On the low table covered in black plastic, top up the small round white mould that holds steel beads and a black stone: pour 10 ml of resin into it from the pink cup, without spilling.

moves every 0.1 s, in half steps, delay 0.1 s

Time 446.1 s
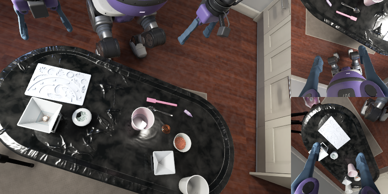C565 R454611336500600500590500544100e399560395 L570608353500600500410500456100e620563415

hold
R500502500
R496508496498496500500
R493518487496490500500
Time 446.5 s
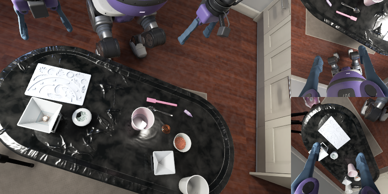C565 R454611336500600500590500544100e399561395 L570608353500600500410500456100e620563415

R491528481494482502500
R490540475492474503500e498536494
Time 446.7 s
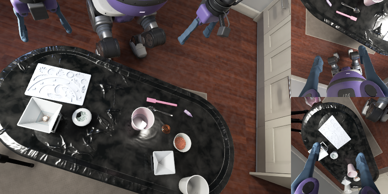C565 R453614335500600498587501549100e399563394 L570608353500600500410500456100e620563415

R491552467490466503500e499550492
R495562461488458505500e501554492
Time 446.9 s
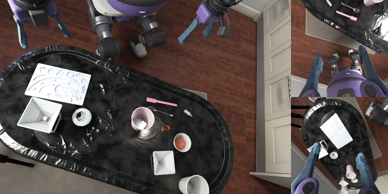C565 R453617332499600495583503555100e399566394 L570608353500600500410500456100e620563415

R503568458483450507500e505560488
R514574455483442511500e512562481
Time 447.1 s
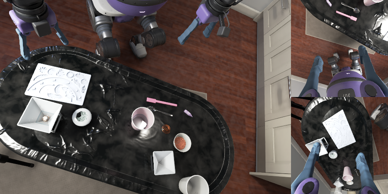C565 R452624328499600491573507568100e399572393 L570608353500600500410500456100e620563415

R528578452481434515500e520564476
R548578448478422520500e529568468
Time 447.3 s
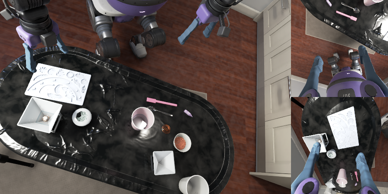C565 R454634322498598483552516584100e401583390 L570608353500600500410500456100e620563415

R564574449478416524500e537564463
R580562448476412528500e543560461
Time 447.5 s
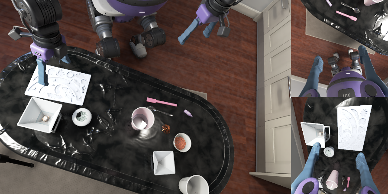C565 R460643317496597474522526594100e405590385 L570608353500600500410500456100e620563415

R598552450471408532500e552554458
R612538455469406536500e558544454
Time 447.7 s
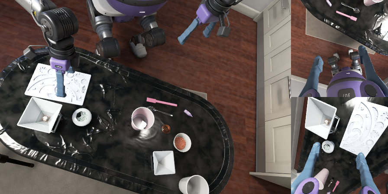C565 R469649311496593464486535593100e411597381 L570608353500600500410500456100e620563415

R622522460467406539500e562534453
R629508464464408543500e566528453
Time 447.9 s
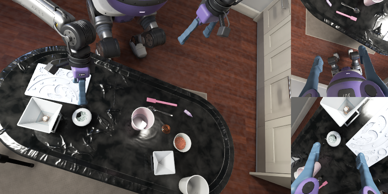C565 R479652307497589455459540582100e415599378 L570608353500600500410500456100e620563415

R631496472462412543500e564518457
R628488482462418543500e561510461
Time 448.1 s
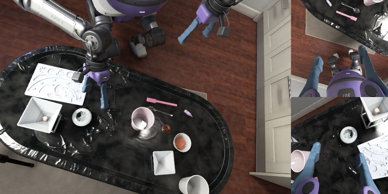C565 R496653302503580441421538548100e426603370 L570608353500600500410500456100e620563415

R619482489463428541500e559504465
R607478496465438537500e553500470
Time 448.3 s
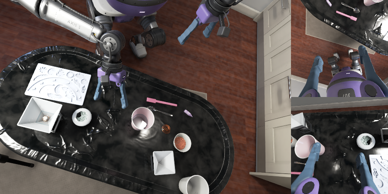C565 R507652300508574434408531524100e429603368 L570608353500600500410500456100e620563415

R590478501469448532500e544496475
R572480504476458526500
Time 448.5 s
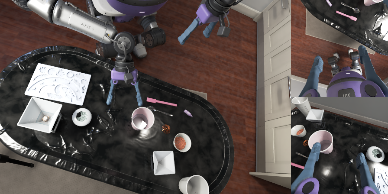C565 R522649300516565425401515492100e438603363 L570608353500600500410500456100e620563415

R554484504480470519500
R532490505487482511500
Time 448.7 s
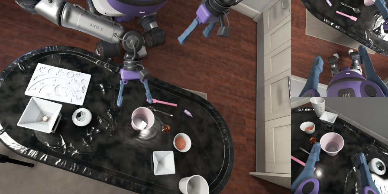C565 R528647300520561423402507480100e440602362 L570608353500600500410500456100e620563415

R514496501494492506500
hold
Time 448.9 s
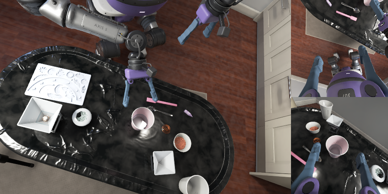C565 R532646301523557421404500472100e442603361 L570608353500600500410500456100e620563415

hold
hold
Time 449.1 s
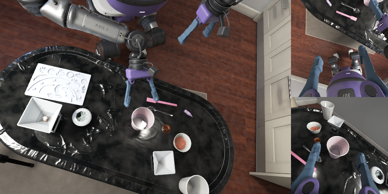C565 R532646301523557421404499472100e442603361 L570608353500600500410500456100e620563415

hold
R500510498
R502524494
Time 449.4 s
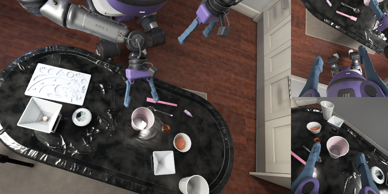C565 R532647300523557421404500472100e442603361 L570608353500600500410500456100e620563415

R505544484
R508558477
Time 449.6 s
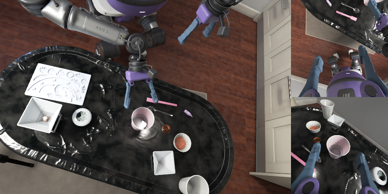C565 R532649300523557421404500472100e442604362 L570608353500600500410500456100e620563415

R510564471
R511564465
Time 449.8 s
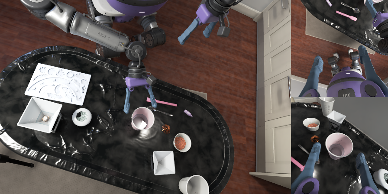C565 R534658296523557421404500472100e447608362 L570608353500600500410500456100e620563415

R511558463
R511548463
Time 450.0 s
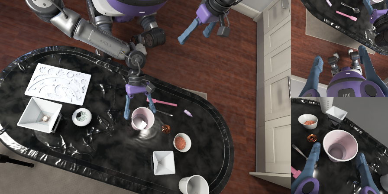C565 R535665291523557421404500472100e450610362 L570608353500600500410500456100e620563415

R511538467
R510528473
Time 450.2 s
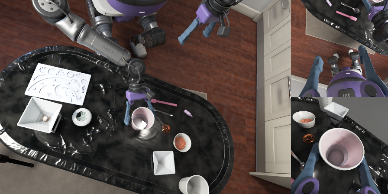C565 R536669287523557421404500472100e454612362 L570608353500600500410500456100e620563415

R506516480
R503508488
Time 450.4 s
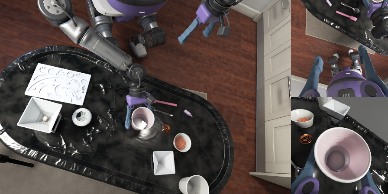C565 R537672285523557421404500472100e456613362 L570608353500600500410500456100e620563415

R502504494
hold
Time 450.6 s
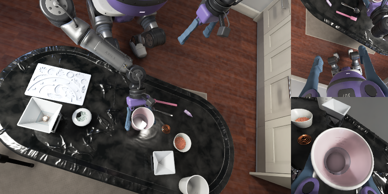C565 R537672284523557421404500472100e457613362 L570608353500600500410500456100e620563415

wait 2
R500500500500500500486
hold
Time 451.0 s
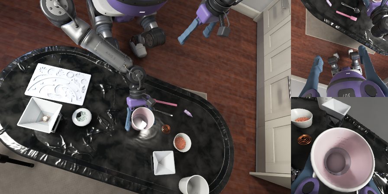C565 R537672284523557421404500472100e457613362 L570608353500600500410500456100e620563415

hold
hold
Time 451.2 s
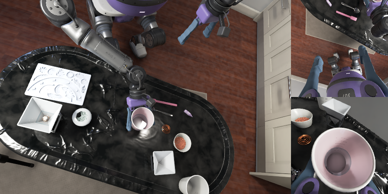C565 R537672284523557421404500472087e457613362 L570608353500600500410500456100e620563415

R500500500500500500497
hold
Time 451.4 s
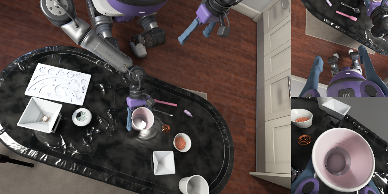C565 R537672284523557421404500472086e457613362 L570608353500600500410500456100e620563415

hold
R498488500
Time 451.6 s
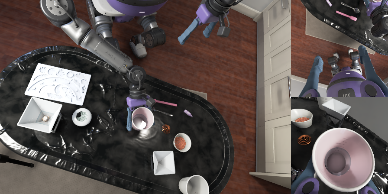C565 R537672284523557421404500472086e457613362 L570608353500600500410500456100e620563415

R494474500
R482452499500500498500
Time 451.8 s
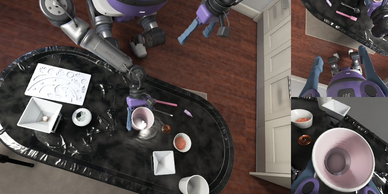C565 R537670284523557421404500472086e457613362 L570608353500600500410500456100e620563415

R466438499502502496500
R448442498503510486500
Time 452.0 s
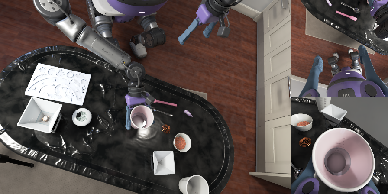C565 R534665284523557421404501472086e454611361 L570608353500600500410500456100e620563415

R438456499506516474500
R436470499506520470500
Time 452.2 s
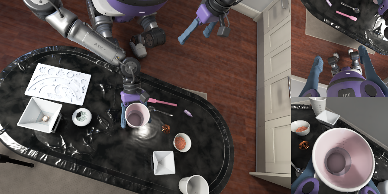C565 R526658284524557421403511478086e443607362 L570608353500600500410500456100e620563415

R440478497505520468500
R444486498505520468500
